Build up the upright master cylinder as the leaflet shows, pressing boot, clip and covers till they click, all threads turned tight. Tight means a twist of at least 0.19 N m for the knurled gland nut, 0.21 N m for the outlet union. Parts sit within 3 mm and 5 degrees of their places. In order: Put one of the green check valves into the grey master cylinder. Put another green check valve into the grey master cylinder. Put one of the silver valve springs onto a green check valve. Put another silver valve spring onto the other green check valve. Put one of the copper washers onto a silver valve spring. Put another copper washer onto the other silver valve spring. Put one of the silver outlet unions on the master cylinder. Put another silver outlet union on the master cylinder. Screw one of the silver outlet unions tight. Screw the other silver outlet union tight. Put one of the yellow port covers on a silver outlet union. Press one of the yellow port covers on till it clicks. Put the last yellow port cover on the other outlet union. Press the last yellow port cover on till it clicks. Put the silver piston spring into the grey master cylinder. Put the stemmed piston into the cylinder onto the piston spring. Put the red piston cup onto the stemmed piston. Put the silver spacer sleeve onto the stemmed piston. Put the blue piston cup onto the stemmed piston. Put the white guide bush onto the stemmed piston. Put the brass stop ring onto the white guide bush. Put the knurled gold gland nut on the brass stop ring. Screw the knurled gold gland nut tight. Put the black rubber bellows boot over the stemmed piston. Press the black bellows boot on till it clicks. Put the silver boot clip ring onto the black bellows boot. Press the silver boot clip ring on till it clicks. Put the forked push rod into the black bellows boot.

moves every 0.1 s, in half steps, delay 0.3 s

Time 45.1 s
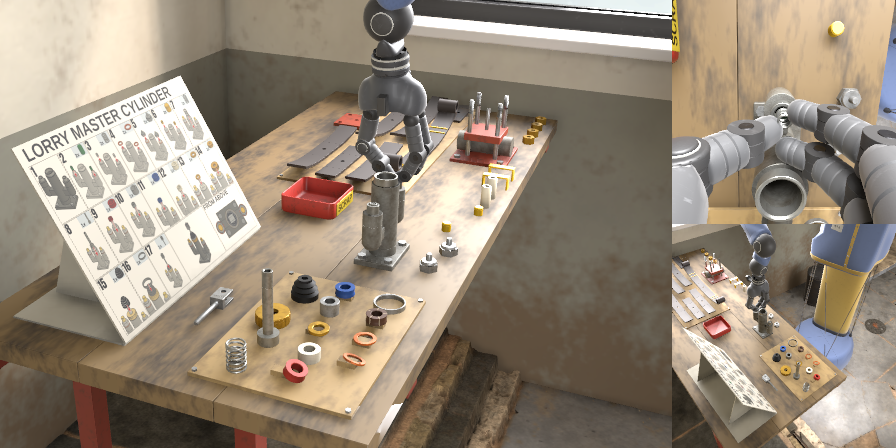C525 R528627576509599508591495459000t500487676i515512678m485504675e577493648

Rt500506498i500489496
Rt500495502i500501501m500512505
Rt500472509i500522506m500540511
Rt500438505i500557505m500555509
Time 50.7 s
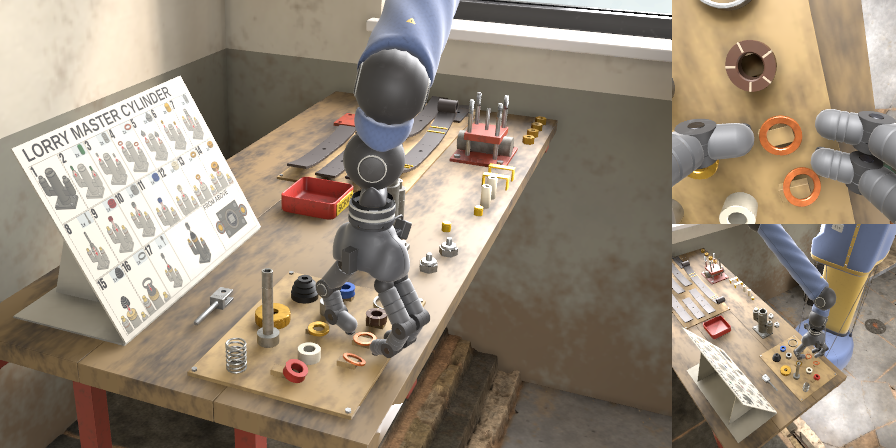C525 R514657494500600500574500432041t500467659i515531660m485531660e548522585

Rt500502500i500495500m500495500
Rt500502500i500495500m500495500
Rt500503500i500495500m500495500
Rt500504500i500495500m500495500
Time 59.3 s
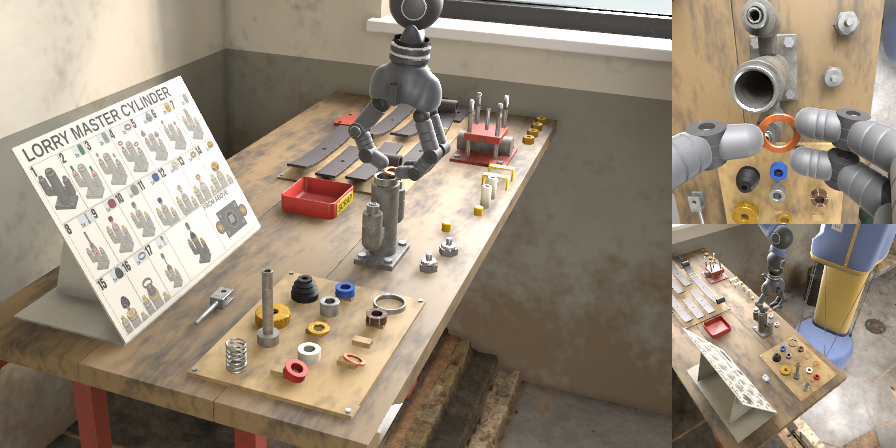C525 R527618559494600502588506453020t500474659i515517661m485516661e577488644

R507552542499492496500
R504562515501496496500
R502558498500498498500
R501544494500498500500e484526497
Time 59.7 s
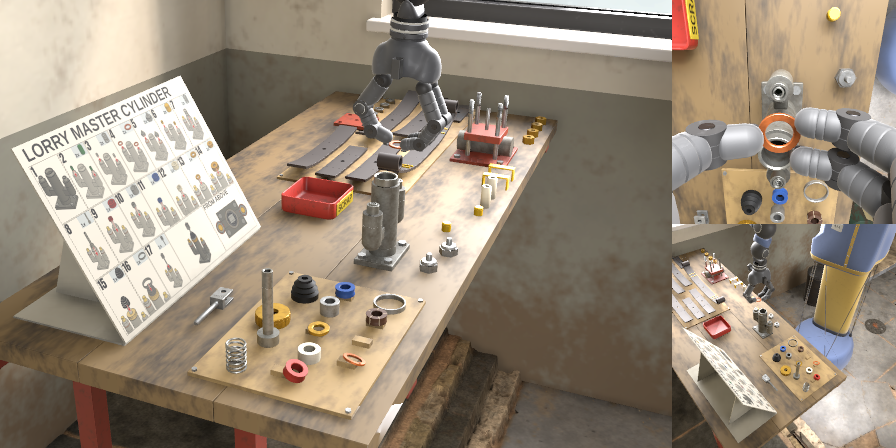C525 R529615576498600500591502458019t500474659i515517661m485516661e587489659

R502522498
hold
hold
hold
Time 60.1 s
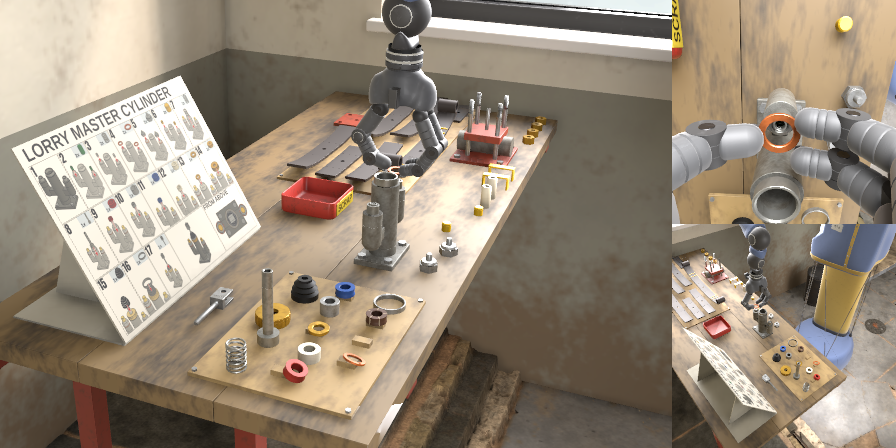C525 R529628578500600500592500460019t500474659i515517661m485516661e584496660

hold
R503500496
R503504496
R503504496
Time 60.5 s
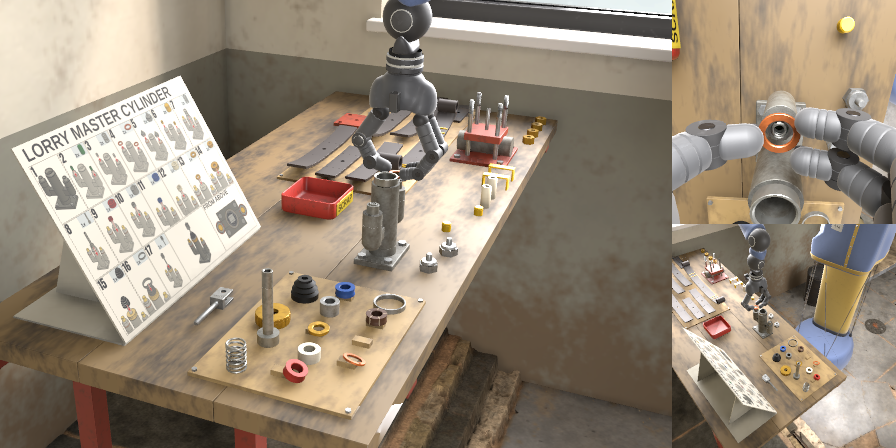C525 R530628578500600500592500460019t500474659i515517661m485516661e584496660

R500502498
R502502498
R502502498
R502502498
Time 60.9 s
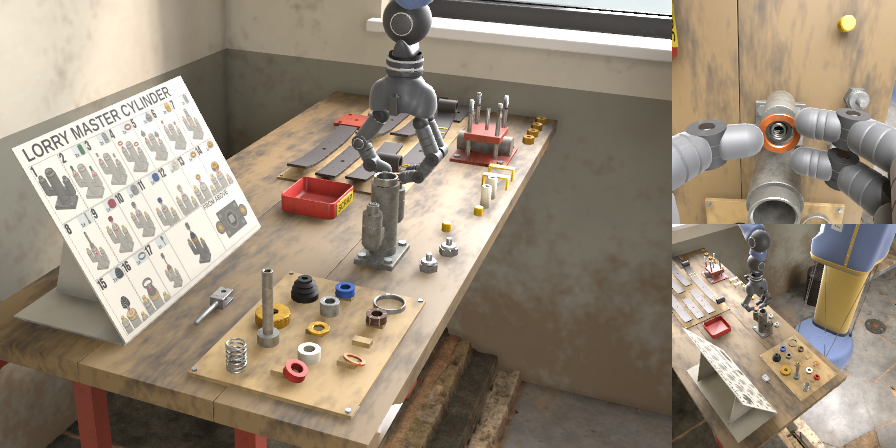C525 R530630578500600500592500460019t500474659i515517661m485516661e584497660

R502502498
R502504498
R502508498
R502508498
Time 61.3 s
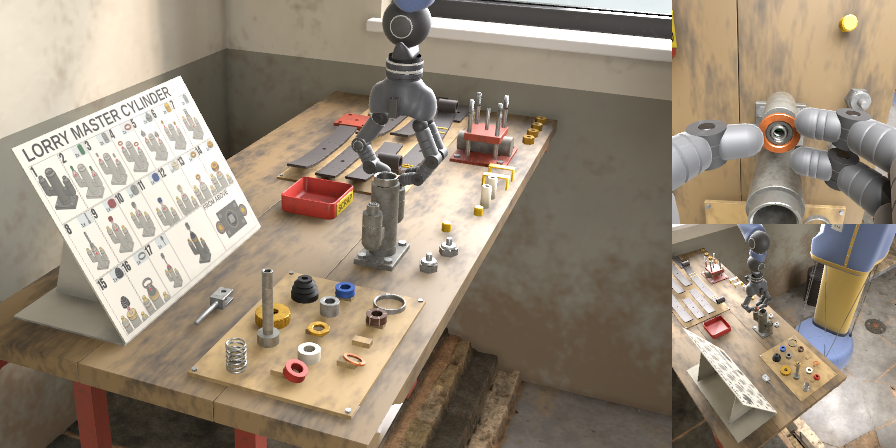C525 R530631578500600500592500460019t500474659i515517661m485516661e583497660

R502508498
hold
hold
hold
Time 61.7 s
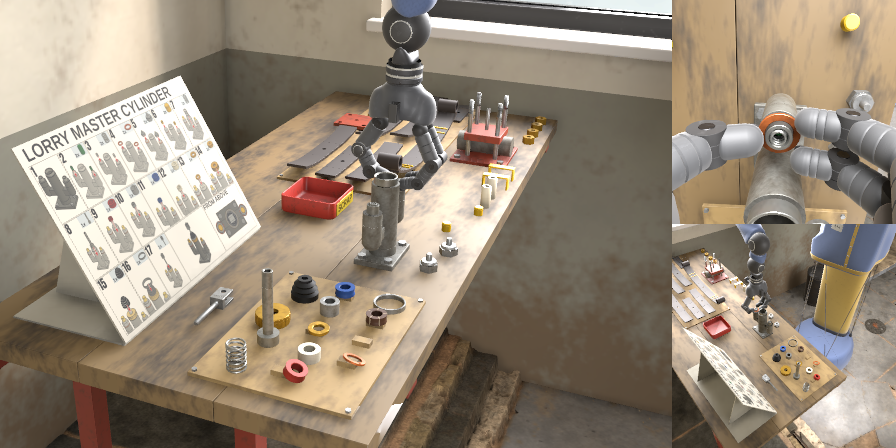C525 R530633578500600500592500460019t500474659i515517661m485516661e583499660

Rt500502499i500498499m500498499
Rt500500499i500499500m500500501
Rt500498500i500502500m500502500
Rt500497500i500503500m500503500
Rt500496500i500505500m500505499
Rt500499500i500506500m500507500
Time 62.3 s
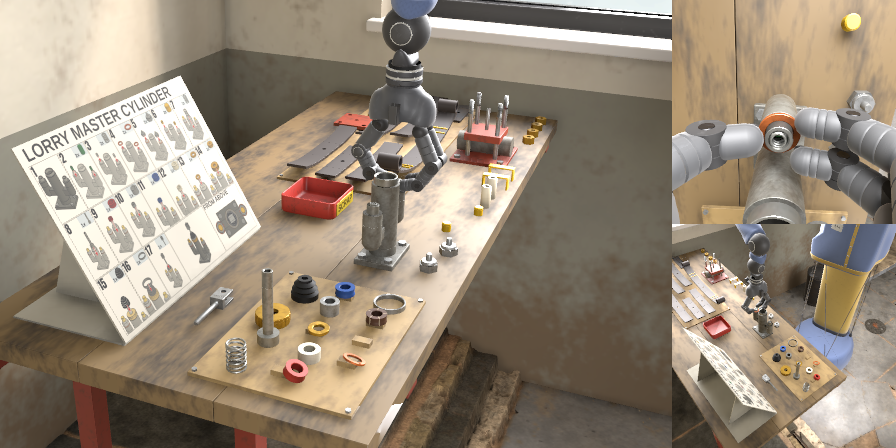C525 R530633578500600500592500460020t500474659i515517661m485516661e582499660

Rt500503500m500506500
Rm500503500
Ri500501499m500501499
hold
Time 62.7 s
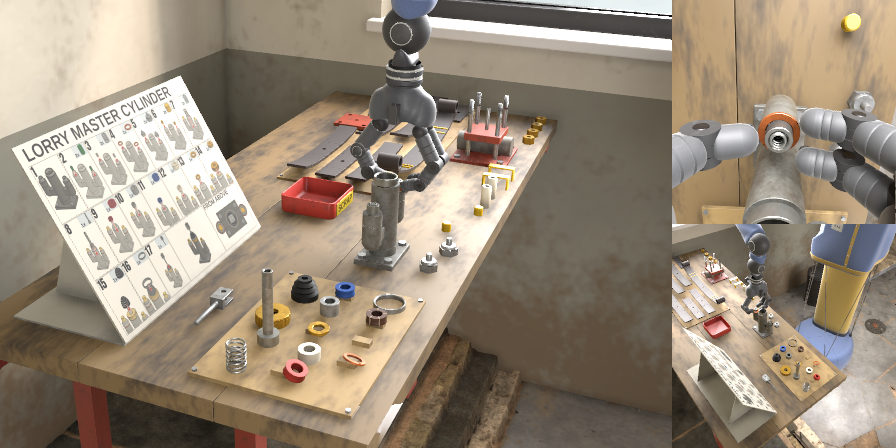C525 R530633578500600500592500460028t500471659i515521661m485520661e583499660

Rt500501500
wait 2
R501466496t500495500i500505500m500505500
R501434494e516466501
R499414482e516454490
